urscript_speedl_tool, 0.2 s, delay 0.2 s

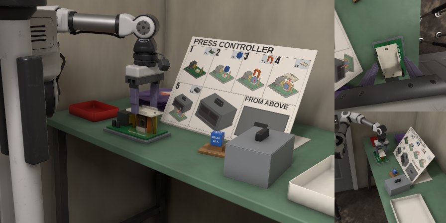R -53 307 1136, 1 100 0, -62 1 -78, 69. Base. Camera 394, 1 27 96, 100 -4 0

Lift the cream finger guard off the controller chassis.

speedl(in_tool([0.000, 0.000, 0.000, 0.00, 0.00, 0.00]), a=5)
rq_move(184)
set_base([0.000, 0.000, 0.00])
